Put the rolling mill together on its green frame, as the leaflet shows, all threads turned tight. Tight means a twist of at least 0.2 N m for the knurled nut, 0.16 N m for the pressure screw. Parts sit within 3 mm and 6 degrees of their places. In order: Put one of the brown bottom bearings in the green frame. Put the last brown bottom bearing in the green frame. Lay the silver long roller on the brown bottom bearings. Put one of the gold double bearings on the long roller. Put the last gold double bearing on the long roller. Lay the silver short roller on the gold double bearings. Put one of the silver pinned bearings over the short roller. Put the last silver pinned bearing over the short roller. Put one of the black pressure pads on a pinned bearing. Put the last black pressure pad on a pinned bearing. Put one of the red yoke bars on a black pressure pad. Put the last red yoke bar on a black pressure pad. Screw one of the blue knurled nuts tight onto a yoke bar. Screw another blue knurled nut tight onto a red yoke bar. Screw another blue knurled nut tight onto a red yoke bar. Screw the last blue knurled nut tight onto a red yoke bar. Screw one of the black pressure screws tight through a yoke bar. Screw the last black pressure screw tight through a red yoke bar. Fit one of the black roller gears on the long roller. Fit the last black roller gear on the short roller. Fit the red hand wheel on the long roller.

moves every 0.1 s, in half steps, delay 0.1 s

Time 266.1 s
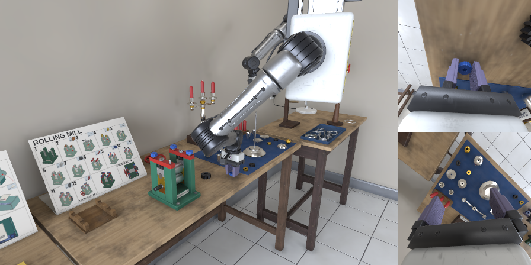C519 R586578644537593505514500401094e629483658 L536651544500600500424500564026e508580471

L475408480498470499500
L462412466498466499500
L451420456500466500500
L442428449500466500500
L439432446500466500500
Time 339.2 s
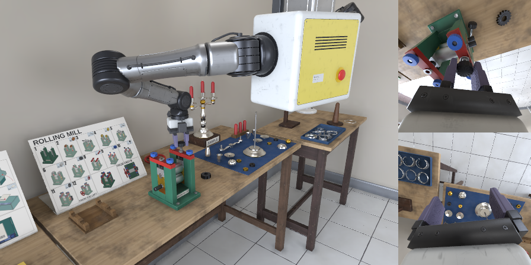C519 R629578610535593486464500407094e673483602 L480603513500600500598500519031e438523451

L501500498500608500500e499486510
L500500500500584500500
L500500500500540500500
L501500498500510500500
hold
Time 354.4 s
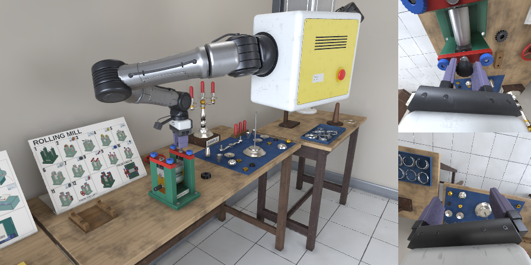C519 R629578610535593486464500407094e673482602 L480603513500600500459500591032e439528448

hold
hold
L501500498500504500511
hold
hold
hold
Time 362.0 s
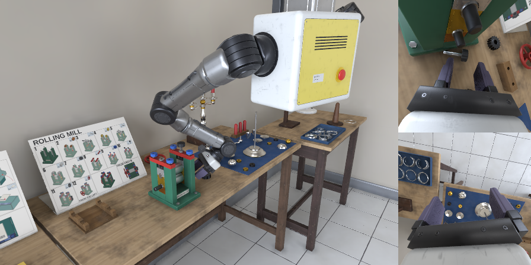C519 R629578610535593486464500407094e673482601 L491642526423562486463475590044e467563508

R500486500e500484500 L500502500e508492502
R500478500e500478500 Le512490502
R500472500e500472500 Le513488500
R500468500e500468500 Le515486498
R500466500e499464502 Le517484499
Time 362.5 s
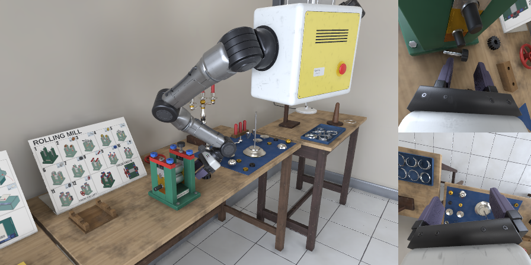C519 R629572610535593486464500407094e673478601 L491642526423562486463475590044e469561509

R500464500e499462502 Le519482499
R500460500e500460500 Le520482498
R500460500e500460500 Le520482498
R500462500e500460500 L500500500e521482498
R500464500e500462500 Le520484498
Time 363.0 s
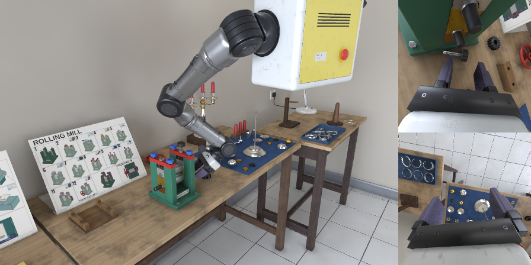C519 R629562610535593486464500407094e673467601 L491642526423562486463475590044e474556508

R500466500e500466500 Le517484499
R500472500e500472500 Le515486498
R500478500e500478500 L500498500e513490498
R500484500e500484500 Le509492498
R500492500 L500498500
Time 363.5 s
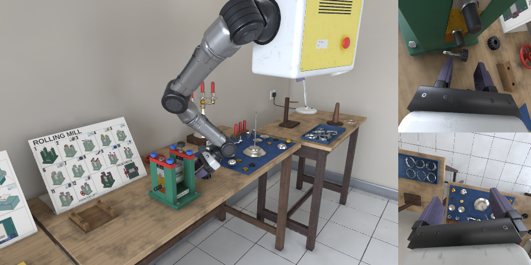C519 R629554610535593486464500407094e673459601 L491642526423562486463475590044e479552508

hold
hold
R500498500
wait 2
L496508501497496510491
L487516500493494517500
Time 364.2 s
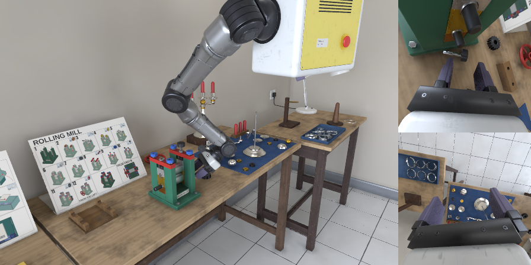C519 R629553610535593486464500407094e673458601 L491642526423562486463475590044e479551508

L480520498495496511500
L471522493e503514484
L465522491e495514474
L469520493e496512478
L484512497
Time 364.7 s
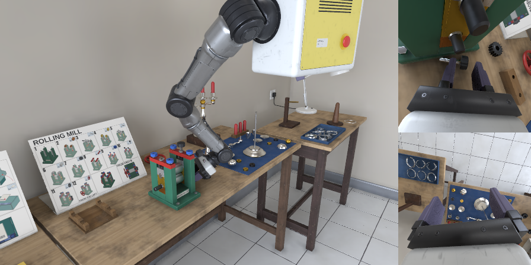C519 R628553610535593486464500407094e673458601 L485647525419555481462475589035e483556505

L494504500
hold
L501500498500500500465
hold
hold
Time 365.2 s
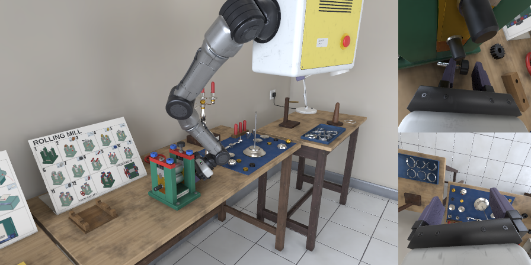C519 R629553610535593486464500407094e673458601 L483649525419556481462475589034e482557504

hold
hold
hold
hold
hold
L515488505500502500500
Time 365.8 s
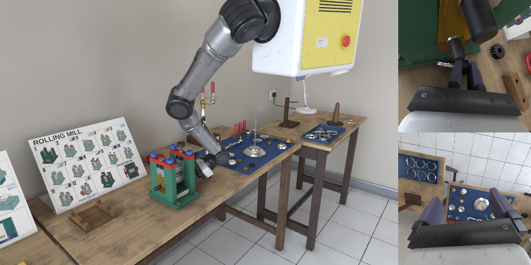C519 R629553610535593486464500407094e673457601 L483649525419556481462475589015e482557504

L531478507500506500500
L531482507500518500500
L522490503501530498500e493498496
L517494499501534498500e488504484
L518496497500534500500e490508478
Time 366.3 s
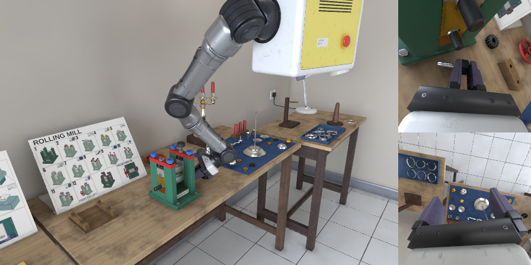C519 R629553610535593486464500407094e673457601 L489645526418557495477475594015e482556504

L520498498500536500500e492508477
L520500498500534500500e495508475
L514506496499532502500e497512474
L511512497501526502500e503516476
L506518500501516502500e506518479
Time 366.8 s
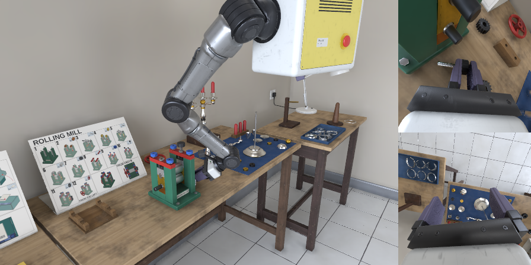C519 R629553610535593486464500407094e673457602 L494645525420556520508476597015e480558498

L502520501e509516484
L500512500
L500504500
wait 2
L500500500500500500515
hold
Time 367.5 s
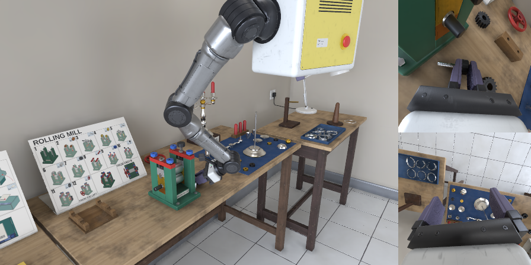C519 R629553610535593486464500407094e673458601 L494649525420555524512475596015e481561495

hold
hold
hold
hold
hold
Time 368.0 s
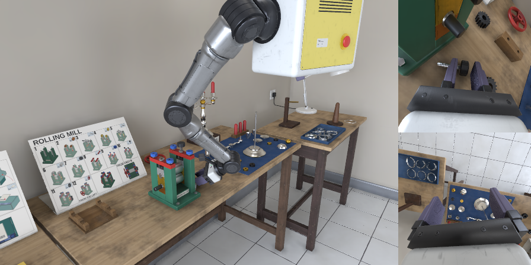C519 R629553610535593486464500407094e673458601 L494649525420555524512475596030e481561495

hold
R500508500 L500486500499494496500e488496486
R500518500 L501472498500488494500e477494474
R500546500 L497476497499480489500e479496479
R500572500 L499488498498472485505
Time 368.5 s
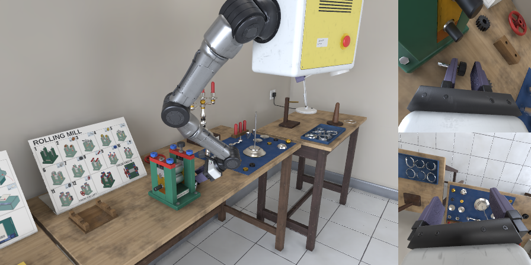C519 R628556610535593486464500407094e672458602 L494645525421558519505475597030e479561492

R500582500 L499492498498468485500
R500580500 L499494498498466485509
R500566500 L499494496498466487500
R500546500 L501492498498466487505
R500522500 L501492498497466489500
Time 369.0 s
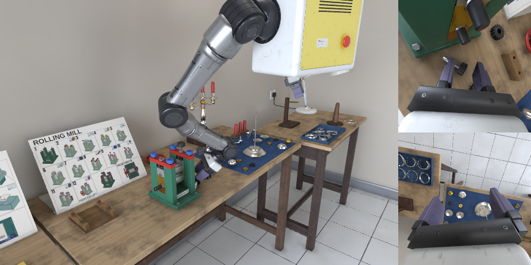C519 R629576610535593486464500407094e663468610 L494643524428569494472479594042e476560489

L499492498495466490504
L499492498495466490500
R500500500 L500492500497466491504
L501492498494464492500
L501492498494464494500e502498507
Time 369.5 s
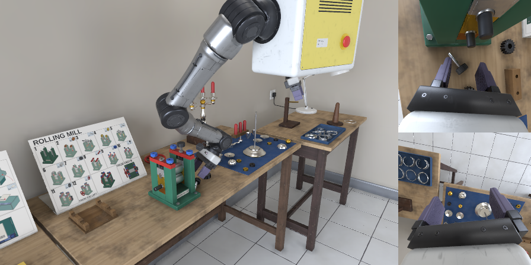C519 R629578610535593486464500407094e662470611 L494640524441575470441486580051e476560487

L500492500493466496500e504498507
L499490502493466496500
L502490501491466495500
L500490500490466497503
L500490500490464499500
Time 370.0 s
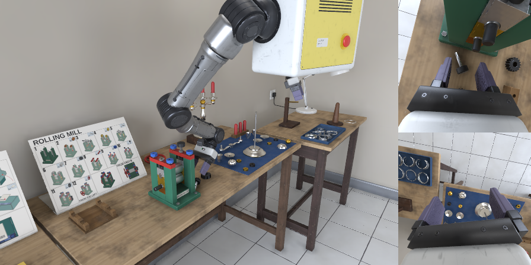C519 R629578610535593486464500407094e662470611 L494638524458574447418495557051e477561488

L500492500490466499500
L502492501490466499500
L502492501487466500500e505496518
L499496502487468500500e503490526
L499502504489472501500e505492526
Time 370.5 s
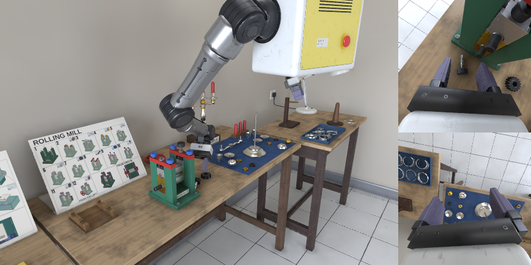C519 R629578610535593486464500407094e662470611 L494636524479567429404500528054e479561491

L501514502492482500500
L500522500498494501500e511500518
L501518498e505498512
hold
hold
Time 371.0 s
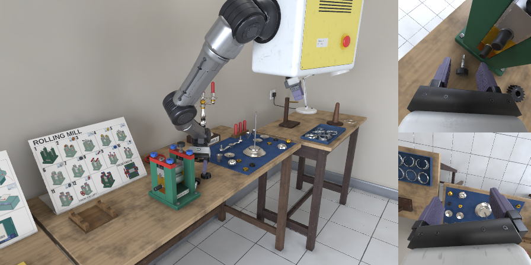C519 R629578610535593486464500407094e662470611 L494639524487564424401500517054e482560497

hold
hold
hold
L498500499
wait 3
L499516502
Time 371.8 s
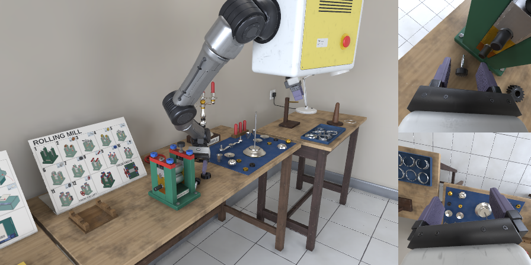C519 R629578610535593486464500407094e662470611 L494639524487564425401500517054e481560496

L498532499500498500500
L500538500
L500536500
L500534500
L500530500
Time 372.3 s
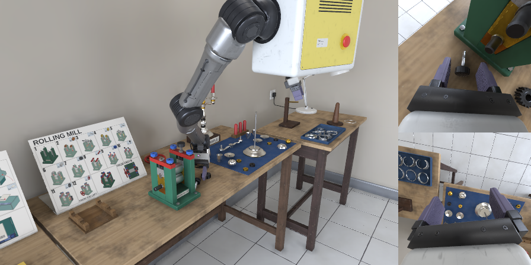C519 R629578610535593486464500407094e662470611 L494648524487564424401500516054e488563499

L502518501
hold
hold
L498500499500500500460
L500500500500500500460
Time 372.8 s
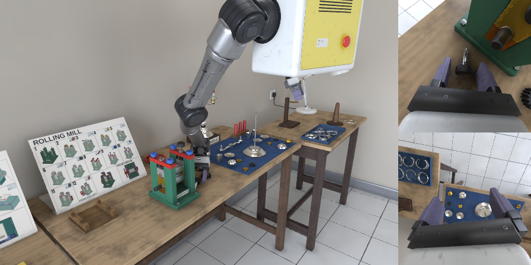C519 R629578610535593486464500407094e662470611 L494651524487564424401500516054e492564501

L500500500500500500460
hold
L500500500500500500460
L500498500500500500462
hold
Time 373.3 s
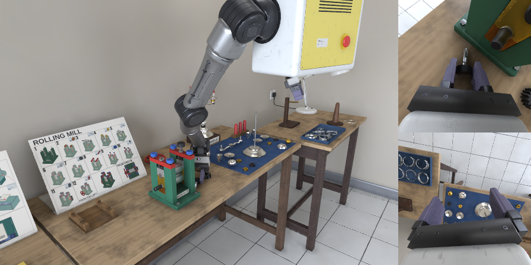C519 R629578610535593486464500407094e662470611 L494651524487564424401500516032e492564501

hold
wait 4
L499470502507500498500
L501436504516500496500
L495412503525500495500
L499402502530500492500e406458436
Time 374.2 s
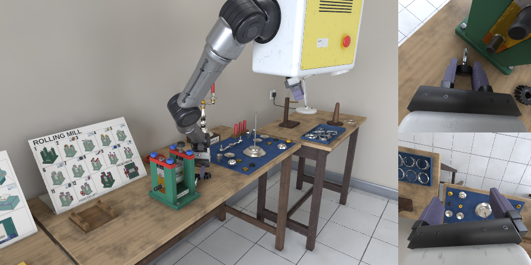C519 R629578610535593486464500407094e662470611 L494644524488569428401500517031e483562496

L501396502531500493500
L501396504531500493500
L504400501531500493500
L510406495531500493500
L524424468531500493500
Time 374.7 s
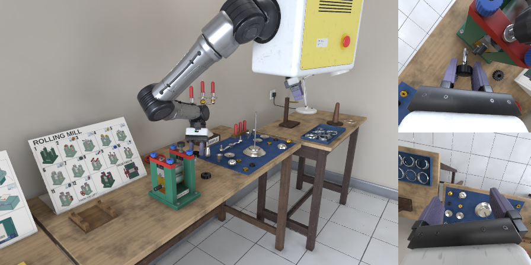C519 R629578610535593486464500407094e662470611 L494617525492588452402501518031e462550479

L537444440531500493500
L528452421532500491500
L509452415534500491500
L484452416533500493500
L469454417531500493500
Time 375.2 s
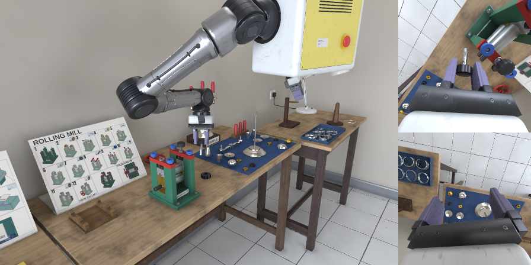C519 R629578610535593486464500407094e662470611 L500600510498598482402502518031e453541454

L454458425531500493500
L439462431533500493500
L425468444533502493500
L415476457533502493500
L407490482533500493500
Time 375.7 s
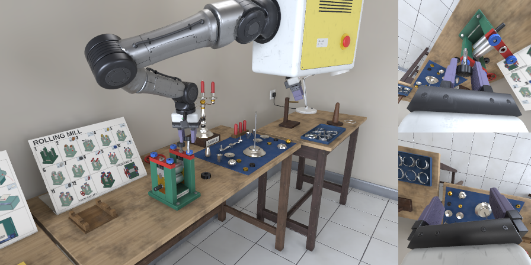C519 R629578610535593486464500407094e662470611 L486589490504599513402502519031e448509420

L405500505533500493500
L418512523528500496500
L439520530523500499500
L468526524515500498500
L491526510
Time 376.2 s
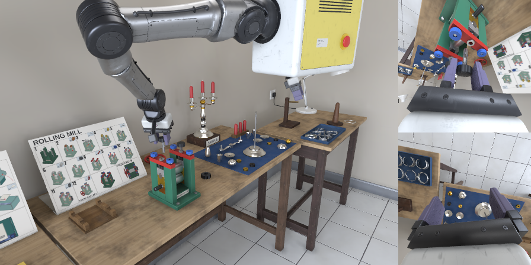C519 R629578610535593486464500407094e662470611 L464590491509592539402501520031e450495412

L500518500
hold
L500502500
hold
hold
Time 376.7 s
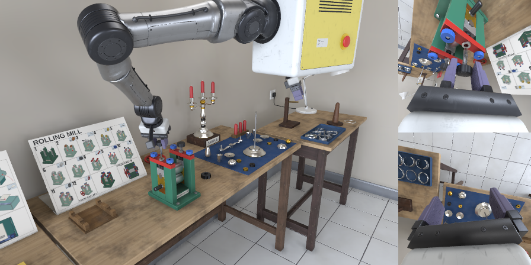C519 R629578610535593486464500407094e662470611 L462594492509591541402501520031e450498413

hold
L500508500
L502516501
L502520501
L500518500
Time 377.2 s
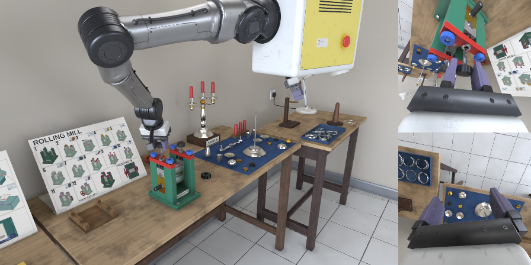C519 R629578610535593486464500407094e662470611 L463597493509591541402501520031e450499414

hold
L500504500
L500500500
hold
L500500500
L500506500
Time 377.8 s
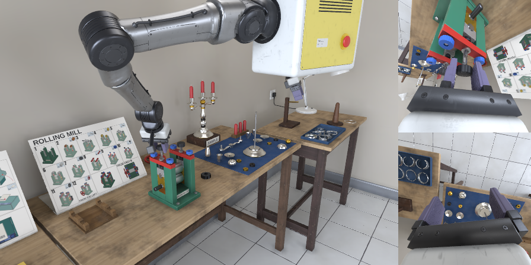C519 R629578610535593486464500407094e662470611 L463599493509591541402501520031e449501415

L500514500
L500518500
L500516500
L500510500
hold
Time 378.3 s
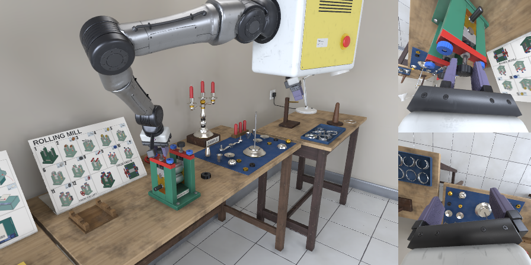C519 R629578610535593486464500407094e662470611 L463602493509591541402501520031e449503415

hold
L500502500500500500510
L500502500500500500509
hold
hold
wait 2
